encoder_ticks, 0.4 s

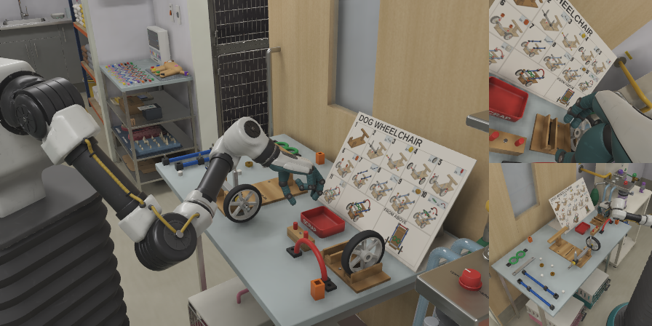R joints 4 39 110 -2 -88 52, 430 -500 169, 3 -22 -97, 67 -72 18, 39, tips 15 20 124, 24 73 125, 7 73 125, -10 40 66, -21 39 60. Torso joints 436. Base. Camera -473 -964 734, 74 52 -42, 56 -83 -5
2091,2491,3304,2020,1048,2636,39,15,20,124,24,73,125,7,73,125,-10,40,66,-21,39,60,436,0,0,2048

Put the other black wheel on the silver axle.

2168,2491,3201,1997,967,2754,39,15,19,124,24,74,125,7,73,125,-10,40,66,-21,39,60,436,0,0,2048
